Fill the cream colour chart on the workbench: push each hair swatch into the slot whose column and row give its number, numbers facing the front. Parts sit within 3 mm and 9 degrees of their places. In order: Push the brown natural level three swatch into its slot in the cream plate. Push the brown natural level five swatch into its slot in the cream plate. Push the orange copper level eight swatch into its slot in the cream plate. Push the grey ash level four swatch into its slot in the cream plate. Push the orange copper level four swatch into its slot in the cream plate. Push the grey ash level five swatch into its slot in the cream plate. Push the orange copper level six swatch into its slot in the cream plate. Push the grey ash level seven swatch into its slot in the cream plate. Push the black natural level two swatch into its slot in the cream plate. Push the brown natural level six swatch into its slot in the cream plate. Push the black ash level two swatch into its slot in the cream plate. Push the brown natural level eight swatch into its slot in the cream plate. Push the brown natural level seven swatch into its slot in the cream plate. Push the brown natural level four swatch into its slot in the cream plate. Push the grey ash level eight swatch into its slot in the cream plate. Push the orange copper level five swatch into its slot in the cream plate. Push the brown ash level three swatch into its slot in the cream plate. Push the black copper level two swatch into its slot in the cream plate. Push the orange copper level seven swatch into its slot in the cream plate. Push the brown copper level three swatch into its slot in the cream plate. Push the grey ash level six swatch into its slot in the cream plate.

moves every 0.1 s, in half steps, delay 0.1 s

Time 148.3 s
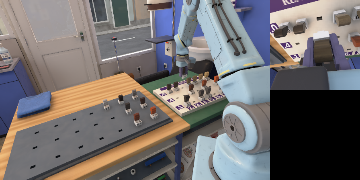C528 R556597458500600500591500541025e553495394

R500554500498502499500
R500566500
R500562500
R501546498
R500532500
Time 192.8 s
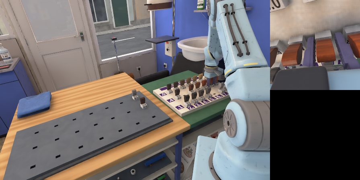C528 R595615455500600500592500540034e574505402

hold
R500478500
R500456500
R500440500
R494434498
R465436486
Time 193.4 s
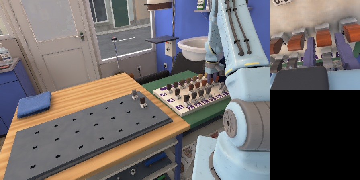C528 R595605455500600500592500540034e572498397

R431444474
R405462464
R390478460
R388490459500498500500
R388496459
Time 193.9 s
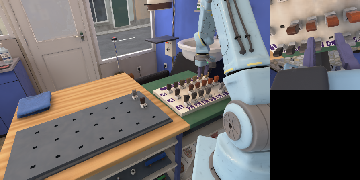C528 R573594446500600500592500540034e558487386

R385500456
R387502458499498502500
R388504459
R387506458500498500500
R385510456
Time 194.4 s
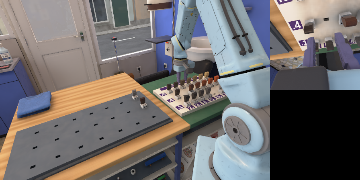C528 R542594435500600500591500542034e542483378

R387510458
R387512458500498500500
R388514459
R391514459
R396514462
